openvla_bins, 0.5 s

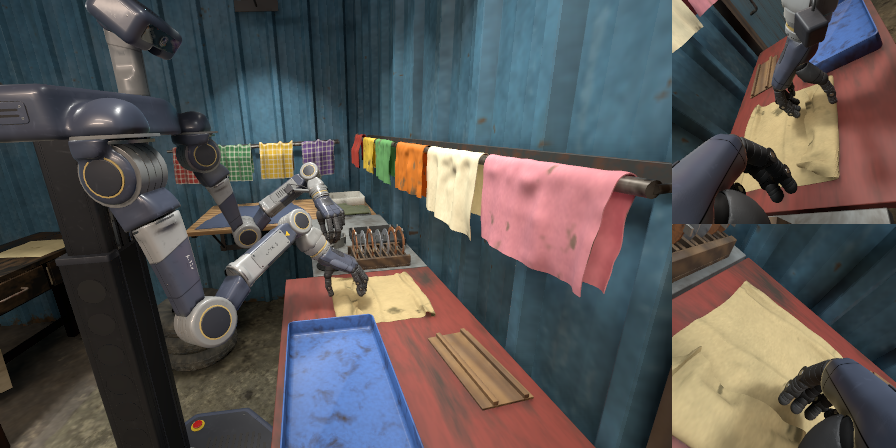R 25 183 886, 8 95 29, 99 -11 8, 62, tips 15 9 125, 21 86 125, 4 86 125, -12 86 121, -28 91 109. L -22 47 1066, 9 97 22, -51 -14 85, 30, tips 15 -24 124, 24 -69 125, 6 -70 125, -10 -40 66, -22 -39 60. Base. Camera 1290, -5 -96 -29

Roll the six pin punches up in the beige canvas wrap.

129 139 131 129 128 130 166 128 128 128 128 128 128 128 128 128 128 128 128 128 128 128 128 128 128 128 128 128 79 128 128 128 128 128 128 128 128 128 128 128 128 128 128 128 128 128 128
